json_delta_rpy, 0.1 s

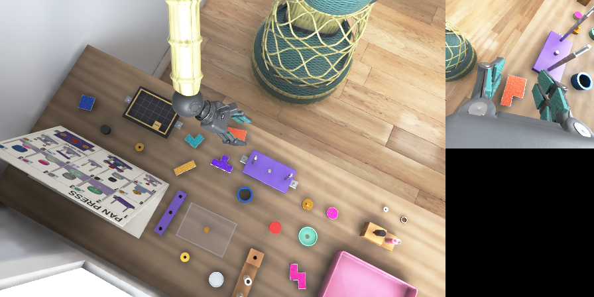R 752 -191 868, -4 66 -75, 100 6 0, 65. Camera 1055 -162 1933, -21 -6 -98, -28 96 0

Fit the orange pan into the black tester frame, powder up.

{"arm": {"position": {"x": 0.5, "y": -1.6, "z": -5.8}, "grip": 0.56}}
